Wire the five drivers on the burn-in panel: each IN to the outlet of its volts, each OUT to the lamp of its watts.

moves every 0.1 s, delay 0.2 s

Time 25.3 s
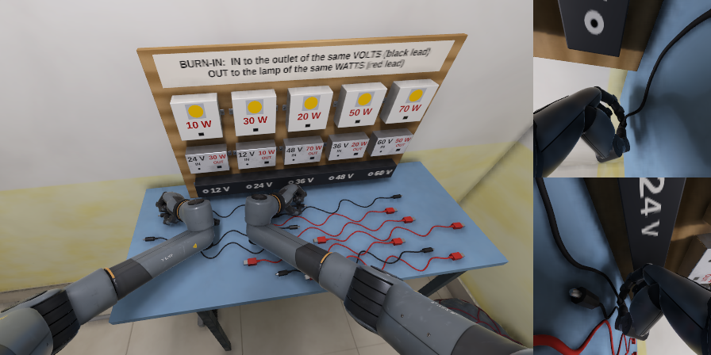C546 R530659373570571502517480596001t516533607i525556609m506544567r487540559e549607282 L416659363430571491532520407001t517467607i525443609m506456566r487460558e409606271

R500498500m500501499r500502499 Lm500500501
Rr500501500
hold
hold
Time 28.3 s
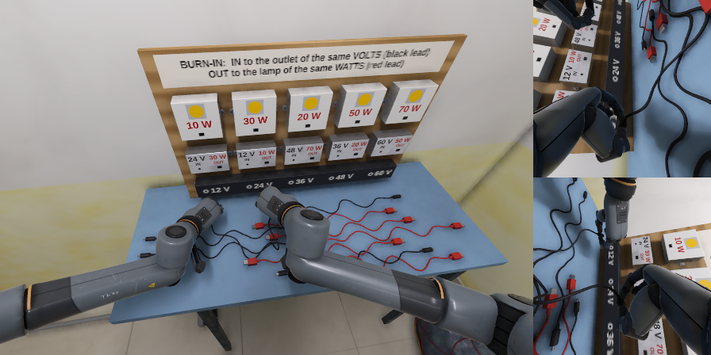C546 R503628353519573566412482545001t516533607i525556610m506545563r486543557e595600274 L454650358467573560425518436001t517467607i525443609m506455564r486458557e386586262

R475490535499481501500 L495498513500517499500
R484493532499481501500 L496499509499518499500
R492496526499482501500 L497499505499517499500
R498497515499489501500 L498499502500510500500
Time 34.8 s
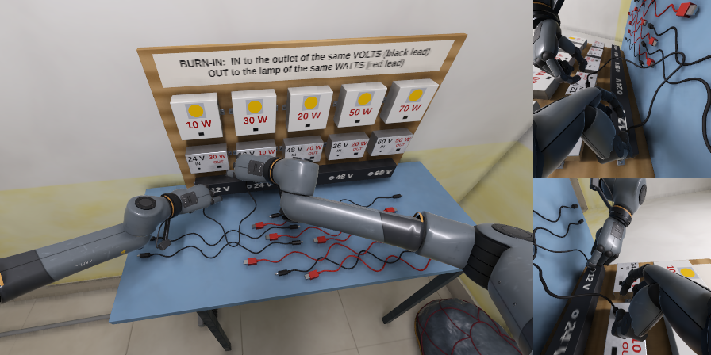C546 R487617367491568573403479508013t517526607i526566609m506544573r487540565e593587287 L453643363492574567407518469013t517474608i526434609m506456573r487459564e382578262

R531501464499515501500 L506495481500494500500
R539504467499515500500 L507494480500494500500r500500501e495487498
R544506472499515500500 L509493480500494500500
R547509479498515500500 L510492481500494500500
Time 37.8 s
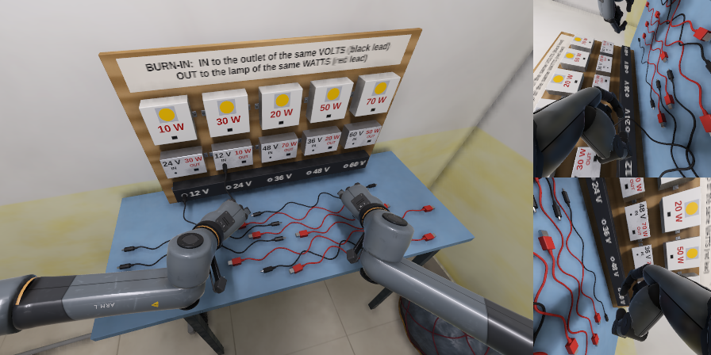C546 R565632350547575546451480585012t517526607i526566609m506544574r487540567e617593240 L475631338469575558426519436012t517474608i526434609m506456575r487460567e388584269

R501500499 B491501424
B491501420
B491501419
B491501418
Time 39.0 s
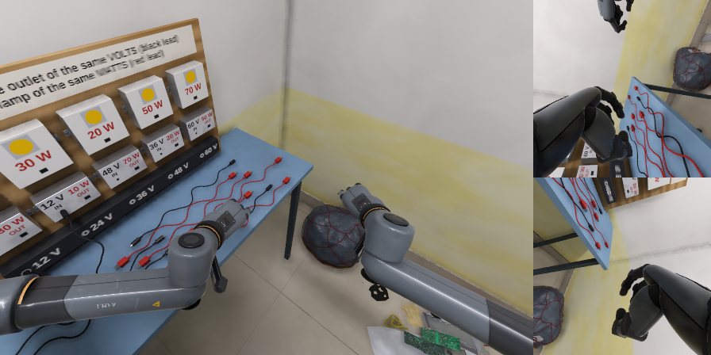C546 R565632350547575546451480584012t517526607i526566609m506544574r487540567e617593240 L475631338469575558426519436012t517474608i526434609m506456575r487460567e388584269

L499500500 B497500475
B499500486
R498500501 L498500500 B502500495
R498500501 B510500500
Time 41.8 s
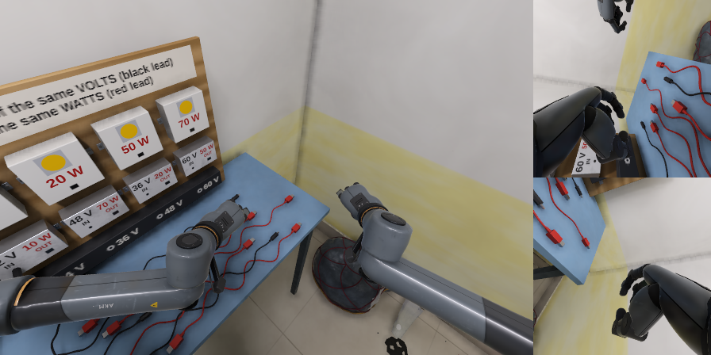C546 R564632351547575546451480585012t517526607i526566609m506544574r487540567e615594246 L474631338469575558426519435012t517474608i526434609m506456575r487460567e386584263

R499500500500499500500 B487499581
B487499579
L500500499 B487499576
R501500499 B488499571
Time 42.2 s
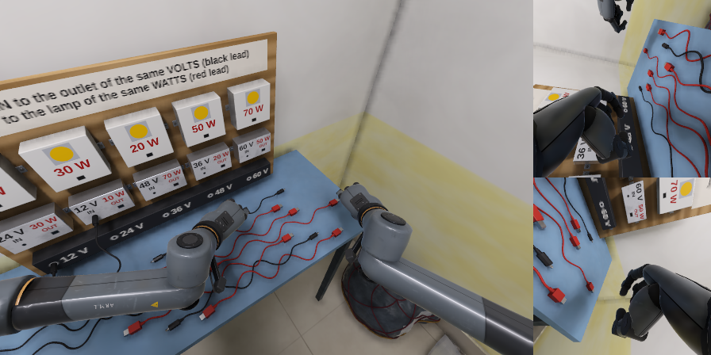C546 R564632351547575546450480584012t517526607i526566609m506544574r487540567e615594246 L474631338469575558426519435012t517474608i526434609m506456575r487460567e386584263

B490499564
R501500500 B491499557
L501500501 B492499549
R501500500 B493500539
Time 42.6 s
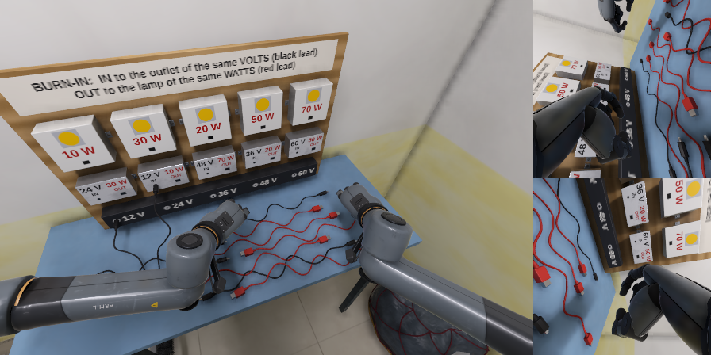C546 R564632351547575546450480584012t517526607i526566609m506544574r487540567e616593245 L474631338469575558426519435012t517474608i526434609m506456575r487460567e386584264

B495500528
R502500499500501500500 B497500517
L502500500500501500500
L502500501
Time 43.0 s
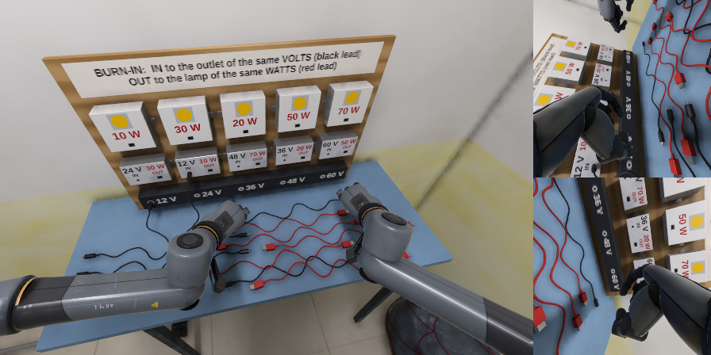C546 R564632351547575546450480584012t517526607i526566609m506544574r487540567e616593244 L474631338469575558426519435012t517474608i526434609m506456575r487460567e387584267

hold
hold
hold
hold
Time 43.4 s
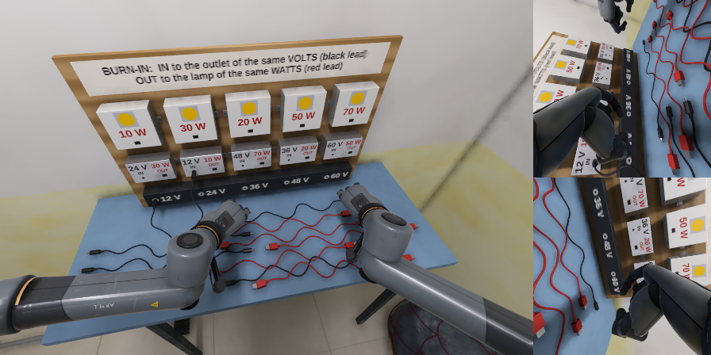C546 R565632350547575546451480585012t517526607i526566609m506544574r487540567e616593243 L475631338470575558426519436012t517474608i526434609m506456575r487460567e387584267

R505502505500503500500 L499504503500492500500
R510505512500506499500 L499509506500484501500
R514507517500508499500 L499513508500481501500
R515508519500508499500 L499515510500480501500
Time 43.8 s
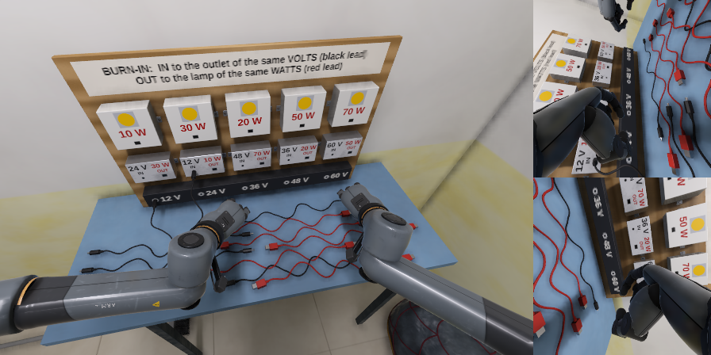C546 R566632352549575544453480586012t517526607i526566609m506544574r487540567e615595245 L474632339465575556431519430012t517474608i526434609m506456575r487460567e391588269

R516508520501508499500 L498515511501480502500
R515509519501507499500 L498513511501480502500
R513510519500507499500 L498513512500480501500e529518512
R512511520500507499500 L499514512500481501500
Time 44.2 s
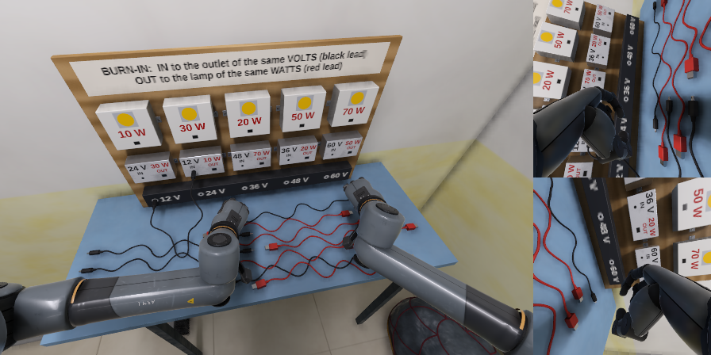C546 R573636360555574538463480591012t517526607i526566609m506544574r487540567e611598249 L473638343449574543454519413012t517474608i526434609m506456575r487460567e403600272

R511513521500507499500 L499514513500481502500
R509513521501507499500 L498513514500481501500
R508514521501508498500 L498513514501481501500
R506515520500508498500 L498513513501481501500
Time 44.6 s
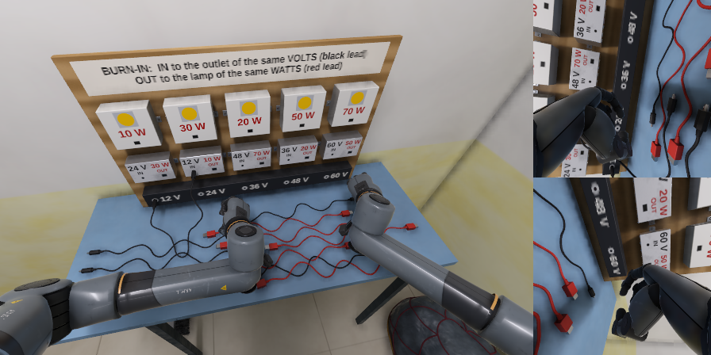C546 R578641368560573532473481594012t517526607i526566609m506544574r487540567e605602256 L472644348437573526481518404012t517474608i526434609m506456575r487460567e416606276

R504516521500507499500e482504521 L498513513500481501500
R502517520501507499500e481503521 L498512514500481501500
R500516518501507499500 L498512513500481501500
R499514516500507499500 L498510512501481501500
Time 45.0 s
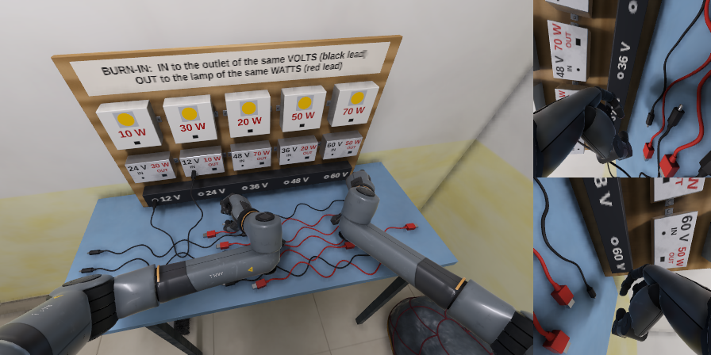C546 R581648377565572525484481597012t517526607i526566609m506544574r487540567e597604265 L470650353431572507509518402012t517474608i526434609m506456575r487460567e430609280

R499512513500507499500 L499508509501481501500
R498509510501507499500 L499506508500482501500
L500503505500489501500
R499501501500501500500
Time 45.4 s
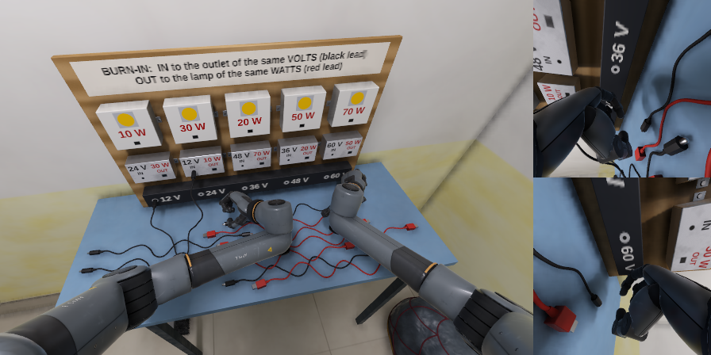C546 R580654383568571518494481598012t517526607i526566609m506544574r487540567e588606272 L470654357431571488536519409012t517474608i526434609m506456575r487460567e445608284

hold
hold
R500499500
hold
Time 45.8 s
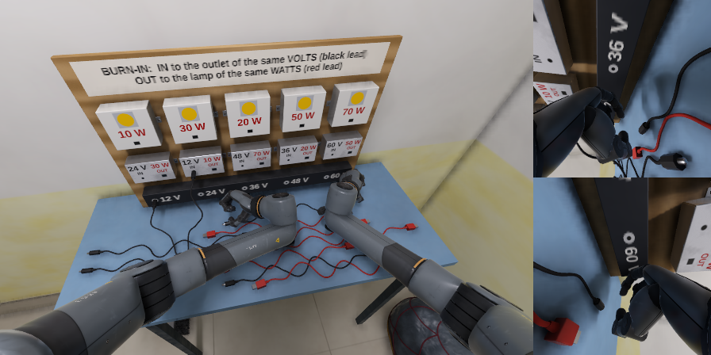C546 R580654384569570517496481598012t517526607i526566609m506544574r487540567e587606273 L470655358431571483542520411012t517474608i526434609m506456575r487460567e447608285

R501507500500500501500 L499507499
R500520499499500501500 L498518498499499500500
R499526499499500501500 L498524498
R499522500 L500521499
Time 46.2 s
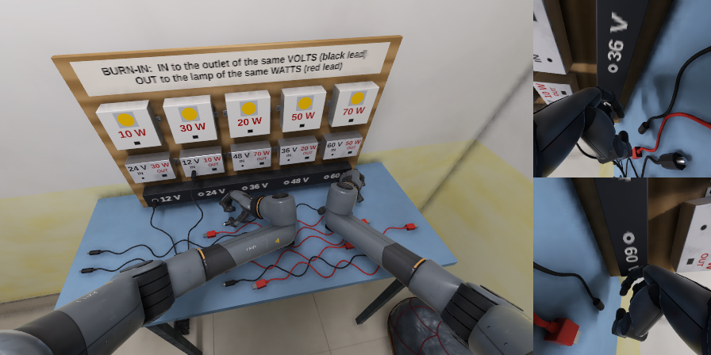C546 R580657384568571516496481598012t517526607i526566609m506544574r487540567e586606273 L469657357431571483542519411012t517474608i526434609m506456575r487460567e448608284

R500516500 L500515499
R500511500 L500511500
R500505499 L499507500
R500503499
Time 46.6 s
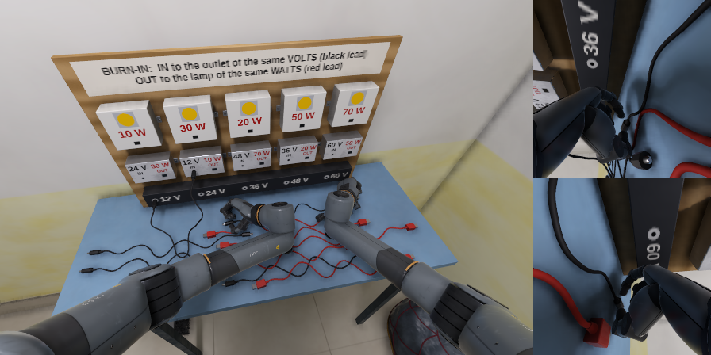C546 R580666384568571516497482598012t517526607i526566609m506544574r487540567e583607274 L469665357431570482543519411012t517474608i526434609m506456575r487460567e451609283

hold
Rt501499501 Lt502501500
hold
Rt501504501i500495500 Lt502496500i500505500
hold
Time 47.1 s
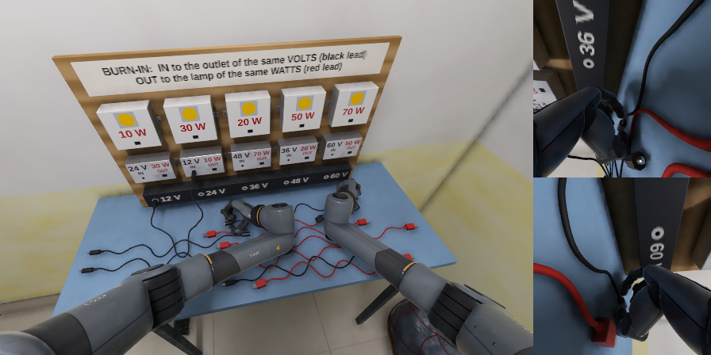C546 R580666384568571516496481598011t516527607i526566609m506544574r487540567e583607274 L469666358432571482543519411011t516473607i526434609m506456575r487460567e452609284

Lt501496500
Rt501503500i500495500 Li499505500
Ri500495500 Lt501497500
L499503500t501497500i499505500
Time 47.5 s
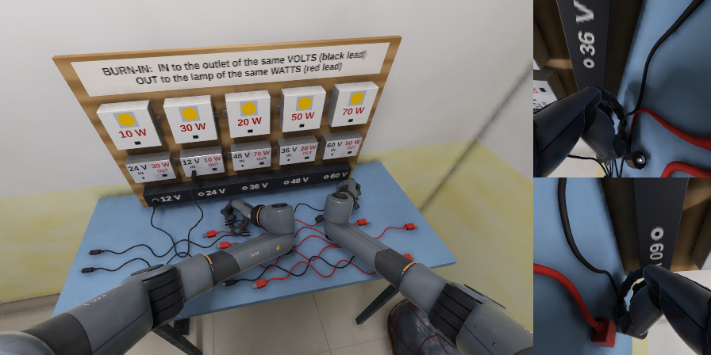C546 R580666385568571516496481598005t517531608i525561609m506544574r487540567e583607274 L469666358432571482543519412007t516471607i525439609m506456575r487460567e451609284

Rt500503500i500495500 Lt501497500i499505500
Rt500499499i500499499 Lt501496500
Rt501502498i500497498m500500499r500500498 Lt501501500i500500501
Rt501505497i500494497m500500497r500500497 Lt502497499i500503499m500500499r500500499
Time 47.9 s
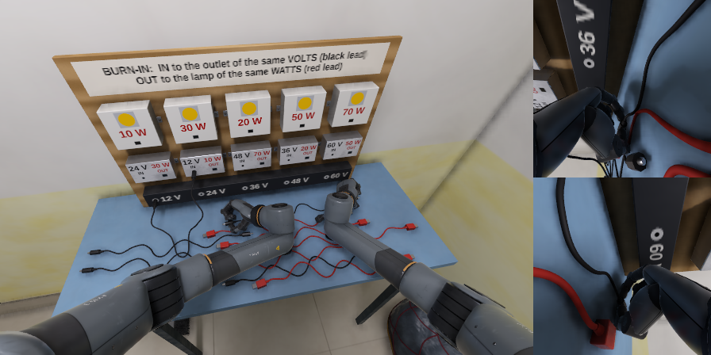C546 R580666385568571516496481598002t517532608i525559609m506544574r487540567e583607274 L469666358431571482543519412003t516469608i525443609m506456575r487460567e452609284

Rt501506497 Lt502494497i500506497m500500497r500500497
Rt501506498i500493498m500500497r500500497 Lt502492496i500508496
Rt501506498m500500497r500500497 Lt502492497m500500497r500500497
R501501500m500500497r500500497 L500501499m500500497r500500497
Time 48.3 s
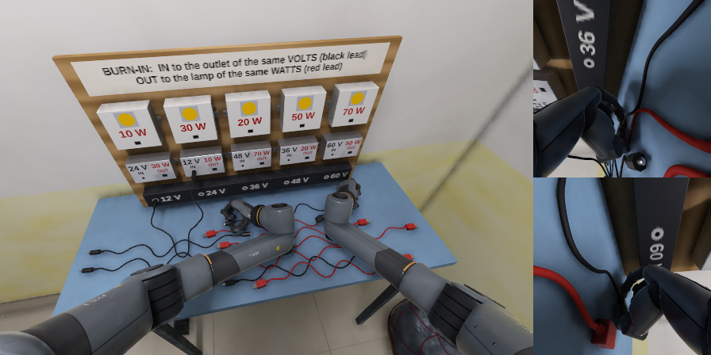C546 R580666385568571516496481598001t517533606i525558608m506544571r487540563e583607274 L469666358431571482543519412001t517467607i525443608m506456572r487459564e452609284

R501497500t501506498i500492496m500500497r500500497 L500497499m500500497r500500497
R501492499t501507498m500500497r500500497 L499492500m500500497r500500497e493498503
R501483500t501506499i500493497m500500497 L500483500t501494498i499507497m500500497r500500497
R500475500t501503499i500496498m500500497r500501498 L500476499t501496499i499505498m500500497
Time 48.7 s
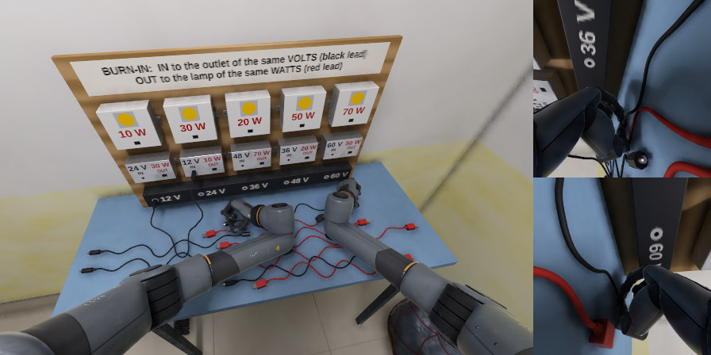C546 R580664384568572516496481598001t517533607i525557609m506544567r487540560e584607273 L469664357431571482542519411001t517467607i525443609m506456569r487459561e450608284

R499478499m500501498 L500478499t501497499i500504498m500500497r500499498
R500489499t501503499r500502500 L499489500
Rm500501500 Lr500499499
Rm500500501 Lr500499500
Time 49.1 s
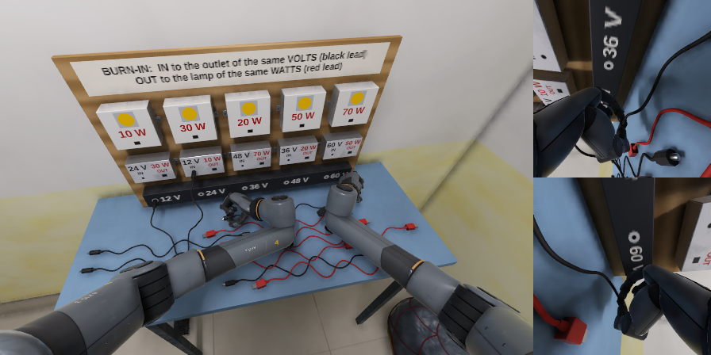C546 R580656384568572516496481598002t517533607i525557609m506544565r487541558e586606273 L469656357432571482542519411001t516467607i525443609m506456565r487459558e447608285

Lm500500501
hold
hold
R499500499 L500500499
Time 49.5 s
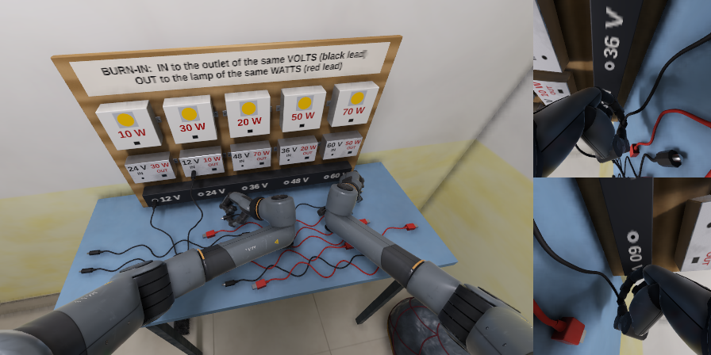C546 R580656384568572516496481598002t517533607i525557609m506544565r487542558e586606273 L469656357431570482543519411001t516467607i525443609m506456566r487458558e447608285

R499500499
hold
hold
hold
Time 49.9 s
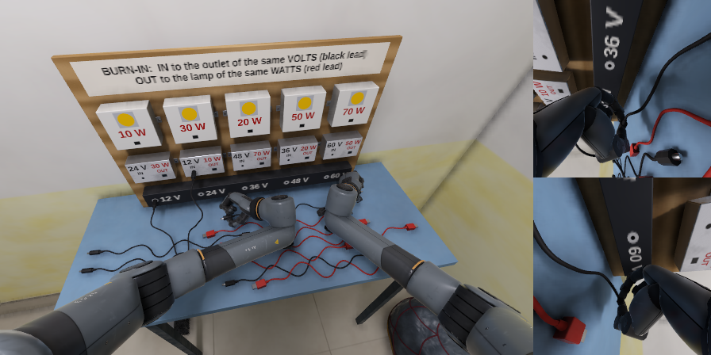C546 R580656384568572516496481598002t517533607i525557609m506544565r487542558e586607273 L469656357431570482543519411001t516467607i525443609m506456566r487458558e447608285

R499484496500492500500e519495491 L501483497500507500500
R497469489500484500500e536490480 L503467491500513500500
R491467474500481501500 L506461477500516500500
R482473461500480501500i500495497 L507463463500516500500t501496498i499505497m500500499
R473485456500480500500t501505498m500500499r500500499 L501472455500515500500t501495498r500500499e466510475
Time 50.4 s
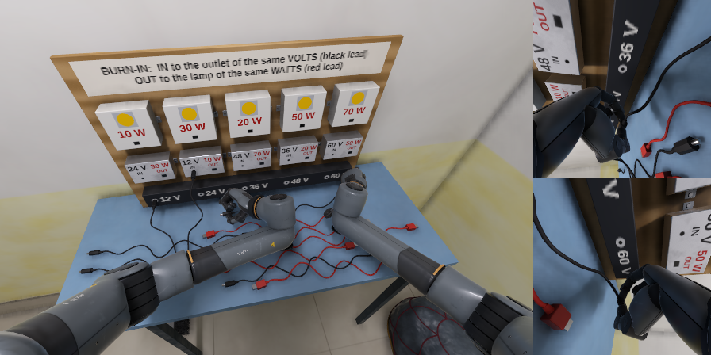C546 R578647379564572528479481596002t517533607i525557609m506544565r487542558e598604265 L470646352430571493528519406001t516467607i525443609m506456566r487458558e437609282

R466497457500480500500t501506498i500494497 L491482453500515500500t501494498i499506497m500499498e465514464
R460505461499480500500i499493496m500500498 L476490460499515500500t502493498i500507497e460513453
R456508465499480500500t501507498r500501499 L464492471499515500500t502493497i499508496r500499499e456507445
R454509470499481500500 L456492484500515501500e452496449
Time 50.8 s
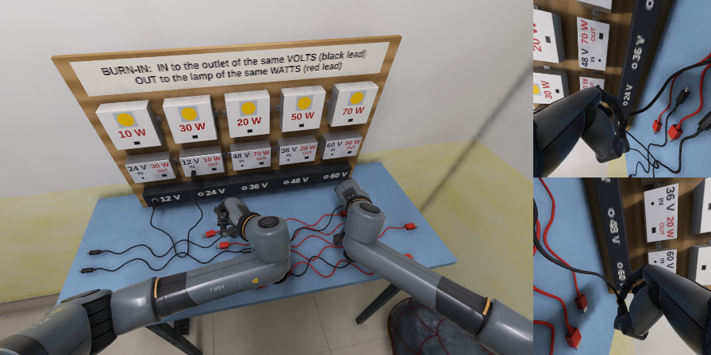C546 R564644362552572546451481585001t517533607i525557609m506544564r487542557e608601251 L467636335431572510505518402002t516467607i525443609m506455564r487458557e420613268

R452509473500481501500t501508497i499492495 L454491494500515501500
R450509478500480501500 L457491502500516500500
R450508483499480501500t501507498i499493496e496502506 L460491507500516500500
R448506487499480500500t502507497i499492495e494502513 L462491510500515500500
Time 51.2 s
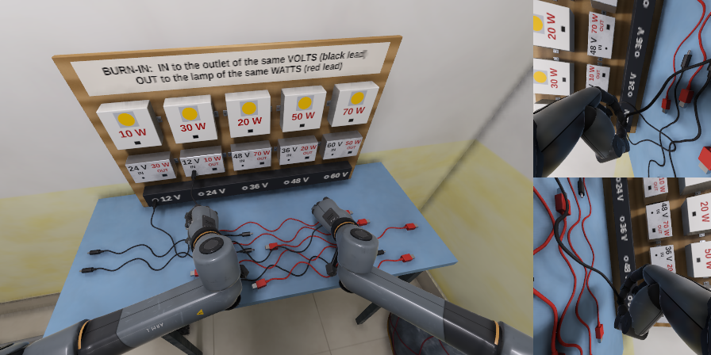C546 R543648351537572559429481568001t517533607i525557609m506544563r486543557e609602248 L449632332435572525482518403002t516467607i525443609m506455564r486457557e399606251

R448506489500480500500e492503516 L465490512500515500500
R448505492500481501500e490503520 L468491513500516500500
R448503495499481501500 L470491514500516499500
R448502498499480501500 L473492515500516499500
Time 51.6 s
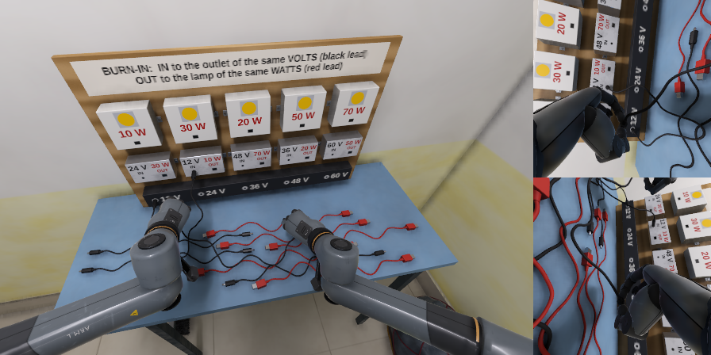C546 R520650346519572567412481545001t517533607i525557609m506544563r486543557e605603254 L434628337443572540460518410002t516467607i525444609m506455564r486457557e381585242

R447501501499480501500 L475493516500516500500
R447501505499480501500 L477494516500516499500
R447500508500481501500 L479494516500516499500
R448498511500483501500 L482495516500516499500
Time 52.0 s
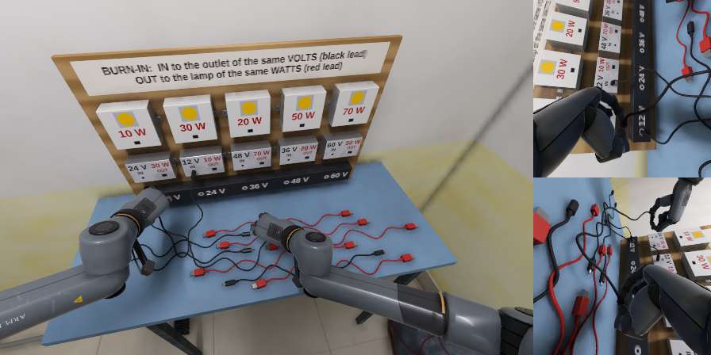C546 R496651346498573569403481517001t517533607i525557609m506544563r486543557e597602268 L423625344454572552440518422001t516467607i525444609m506455564r486457557e374565238

R448497514499486501500 L484495516500516499500
R449496518499492500500 L487496515500516500500
R450496521 L488498515500515500500
R456496524 L491498513500515499500
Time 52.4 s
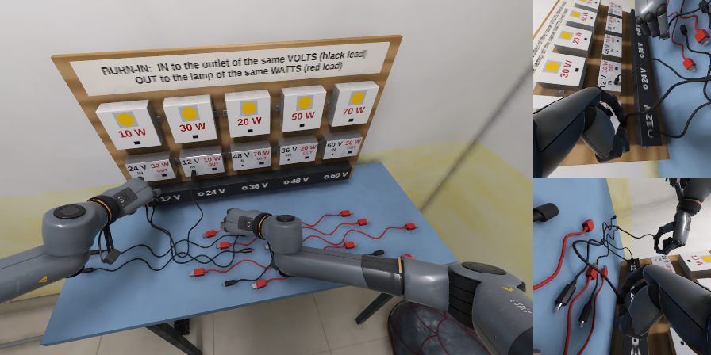C546 R473650352485573567402481498001t517533607i525557609m506544563r486543557e583599284 L416623352468572561423518438001t516467607i525444609m506455564r486457557e373559236

R464496526 L494498510500516499500
R476496526 L496499507500516499500
R486497523 L497499505500515500500
R495498514 L499500502500509500500
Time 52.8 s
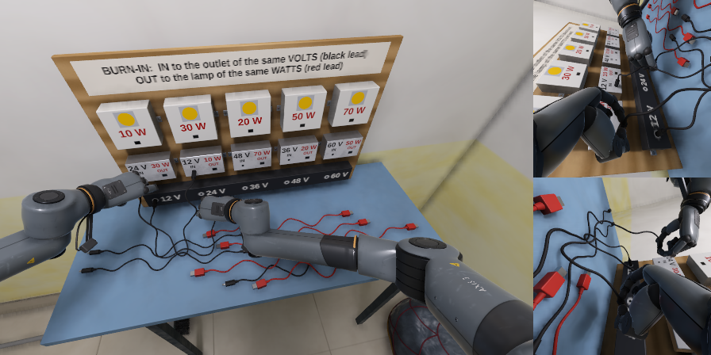C546 R457648362485573567402481498001t517533607i525557609m506544563r486543557e566597292 L414623356483573567412519457002t516467607i525444609m506455564r486457557e374563237

Ri499493497 L501500500
R501499500t501506498i499494497m500501500 Lt502495498i500505497
Rt501503499i500496498 L501499499500500500500t502497499i500503498
R500500500m500500501r500499501 Lm500500501r500501501
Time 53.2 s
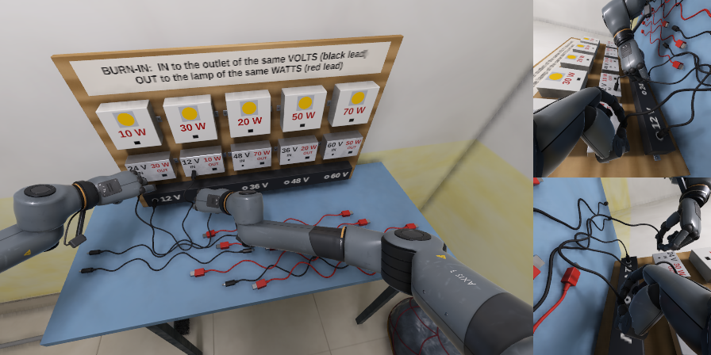C546 R456648365485573567402481498001t517533607i525557609m506545563r486543557e563595293 L414623357489573568408519465002t516467607i525444609m506455564r486457557e374564238

Rm500499502 Lt501497499
Rt501504499 Lm500501502
hold
hold
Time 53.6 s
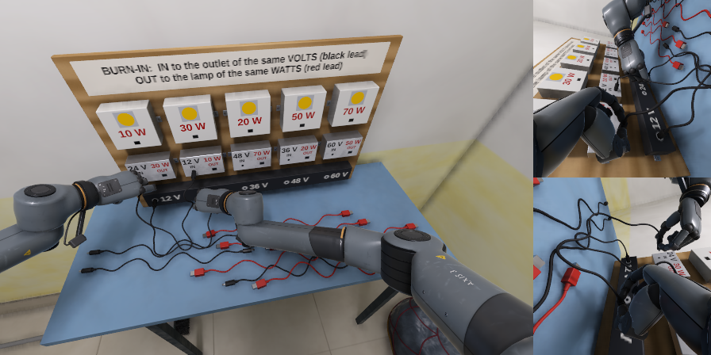C546 R456648365485573567402481498001t517533607i525557609m506544565r487542558e563595293 L414623357489573568408519465002t517467607i525443609m506455565r487458557e374564238

hold
R492500503t501506498i499493497m500500501r500500501 L498500511499501500500t501495498i499506497r500500501
R483500506t502509496i500491495m500501500 L497500520499502500500t501492497i499508495
R479501508m500501499r500500499 L497499516t502491496i499509494m500499499r500500499
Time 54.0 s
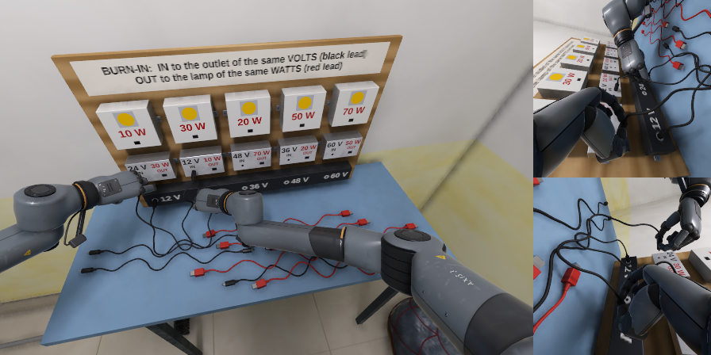C546 R454648366485573567402481498001t517533608i525557609m506544565r487542558e561595294 L414623359489573568408519465001t517467607i525443609m506456566r487458558e374564240

R481501507t502509496i499491494 Li499508495m500499498
R488499503m500500498 Lt502492497
R496498499500500500500t502511495i499489493 L501499498
Rt502509496i499491494r500501499 Lr500499500
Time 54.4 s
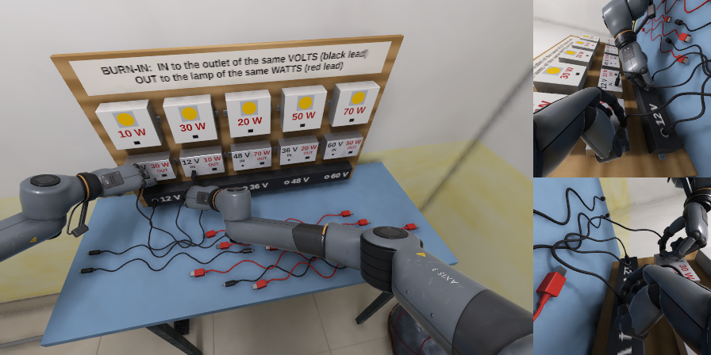C546 R447648368485573567402481498001t516533607i525557609m506545564r487542557e552594294 L413623362490573567408519466002t516467607i525443609m506455564r487458557e375564243

hold
R501501501i499491495 L500500501
hold
R501500500
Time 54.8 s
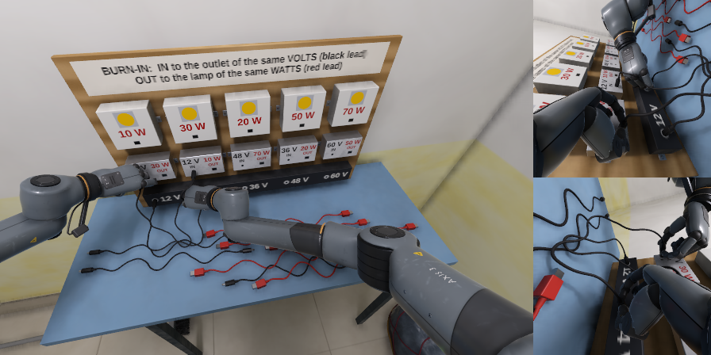C546 R447648368485573567402481498001t516533607i525557609m506545563r486543556e552594294 L413623363490573567408519466002t516467607i525443609m506455564r486457557e374564243

hold
hold
R501501500
hold
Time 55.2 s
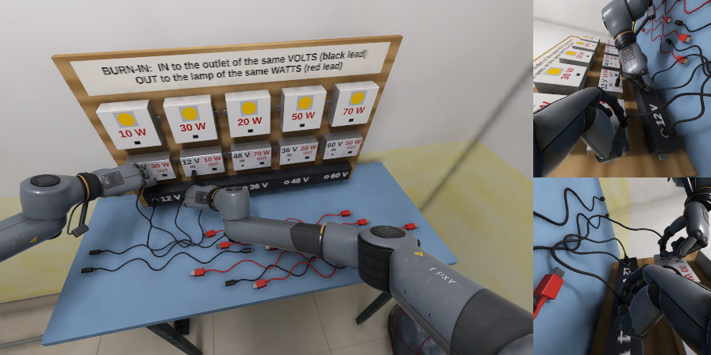C546 R447648369485573567402481498001t516533607i525557610m506545563r486543556e552594294 L413623363490573567408519466002t516467607i525443609m506455564r486457557e374564244

R500500500
hold
R499499501
R499498502 L500500502
R499498503 L500501503501499501500
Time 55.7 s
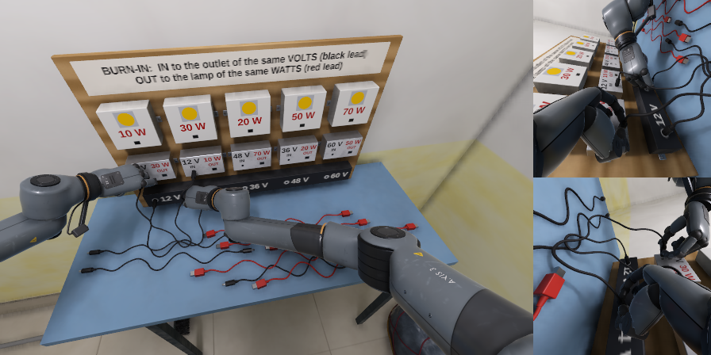C546 R447648369485573567402481498001t516533607i525557610m506545563r486543556e552594294 L413623363490573567408519466002t516467607i525443609m506455564r486457557e374564243

R499499504 L500501504502499501500
R499500505500500499500 L499500504503500501500
R499500506t502510496i499490494 L499499505504500501500
R499500506t503512495i499488493 L499500505504500500500t503490496i499510494
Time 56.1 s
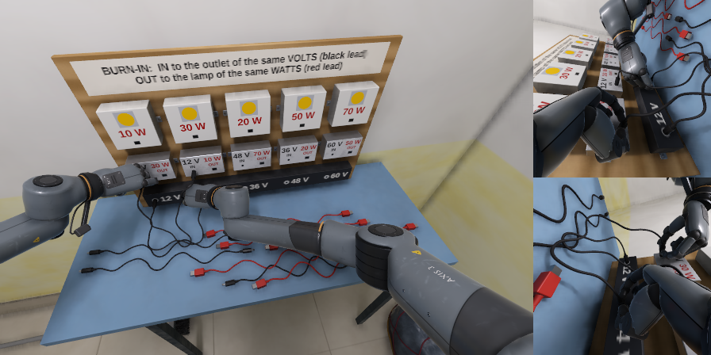C546 R447648370485573567402482498001t516533607i525557610m506545563r486543556e551593295 L413623364489571569408518466002t516467607i525443609m506455564r486457557e374566244

Rt503514494i499486492 Lt503488495i499512493
Rt503516493i499485490 Lt503486494i499513492
Rt503518492i499483489 Lt503484493i499515490
Rt504520490i499482487 Lt504482492i499517489
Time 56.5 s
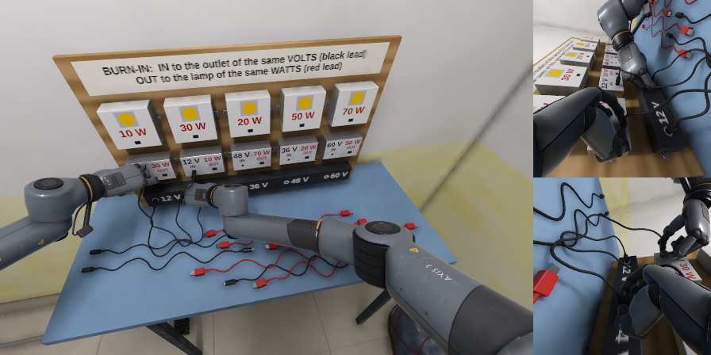C546 R446648371485573567402482498001t517533607i525557610m506545563r486543556e550593296 L413623365489569572408520467002t516467607i525443609m506455564r486457557e375569243

Lt504482491i499517488
R499501504 L499500505
R499501505 L498500506501500501500
R499501507 L498500507502500501500
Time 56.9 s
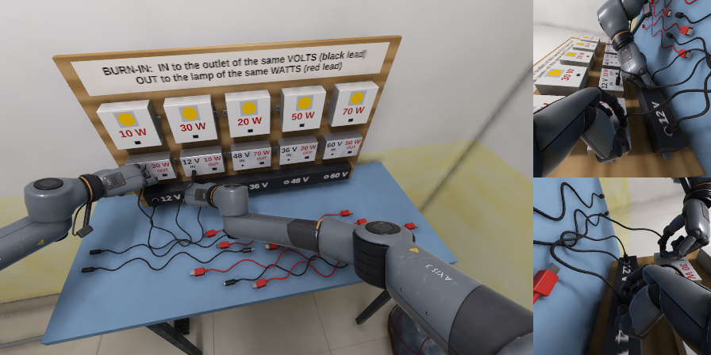C546 R446648371485573567402482498001t517533607i525557610m506545563r486543556e550593296 L413623365489569572408520467001t516467607i525443609m506455564r486457557e375569244

R499501508 L498500508
R499501509 L498500508
R499501510 L498500509
R499501510 L497500510
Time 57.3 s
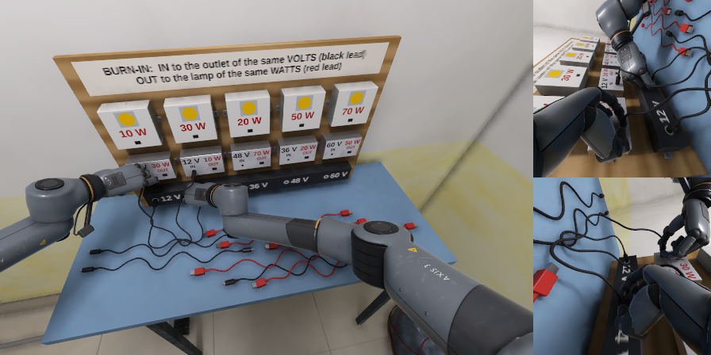C546 R446648372485573567402482498001t517533607i525557610m506545563r486543556e549592297 L413623366489568573407519467001t516467607i525443609m506455564r486457557e375570244

R499502511 L497500511
R499502511 L497501511
R499502511 L497501511
R499502509 L497501510
